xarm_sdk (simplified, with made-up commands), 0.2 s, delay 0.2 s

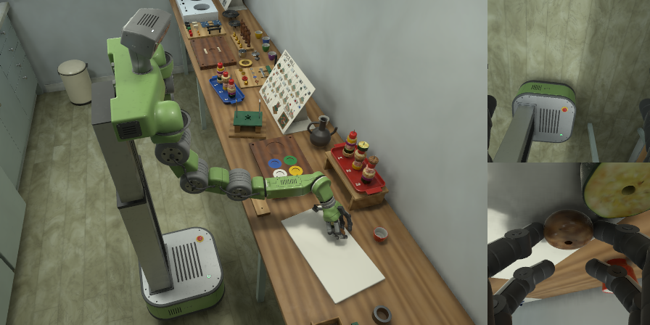R 683 -425 888, 37 -44 -82, 77 64 0, 36, tips 18 -26 147, 18 26 147, -18 23 146, -18 -21 146. L 96 750 1008, 0 0 -100, 100 10 0, 126, tips 18 74 147, 18 -74 147, -18 -74 147, -18 74 147. Base. Camera 56 -1122 2141, 20 68 -71, 96 -28 0
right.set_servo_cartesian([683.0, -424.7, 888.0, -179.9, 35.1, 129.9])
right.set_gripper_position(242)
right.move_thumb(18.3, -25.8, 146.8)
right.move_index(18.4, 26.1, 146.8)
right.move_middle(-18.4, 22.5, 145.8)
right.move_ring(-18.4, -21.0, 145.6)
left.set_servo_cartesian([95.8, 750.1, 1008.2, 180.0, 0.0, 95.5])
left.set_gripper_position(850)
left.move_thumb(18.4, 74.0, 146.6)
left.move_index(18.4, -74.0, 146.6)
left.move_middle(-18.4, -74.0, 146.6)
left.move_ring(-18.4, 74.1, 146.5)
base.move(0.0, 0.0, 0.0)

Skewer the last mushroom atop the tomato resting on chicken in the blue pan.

right.set_servo_cartesian([678.6, -404.7, 931.9, -179.9, 35.1, 132.4])
right.set_gripper_position(142)
right.move_thumb(18.3, -21.7, 145.9)
right.move_index(18.4, 20.6, 145.2)
right.move_middle(-18.4, 22.5, 145.3)
right.move_ring(-18.4, -21.3, 145.7)
left.set_servo_cartesian([95.7, 750.1, 1008.3, 180.0, 0.0, 95.5])
base.move(0.0, -0.1, 0.0)
